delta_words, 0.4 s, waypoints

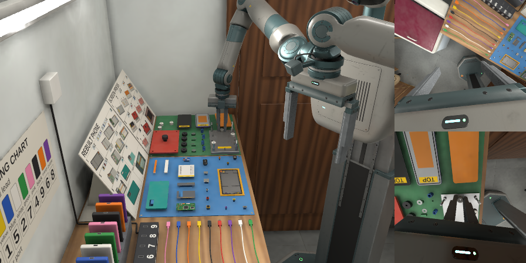R 106 814 1606, 0 100 0, 99 0 -17, 18. L 254 417 736, 0 100 0, -62 0 79, 128. Base. Camera 843, -1 46 89, 100 2 0

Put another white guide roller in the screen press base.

R down 1 open 12 L left 1 away 1 B500500500
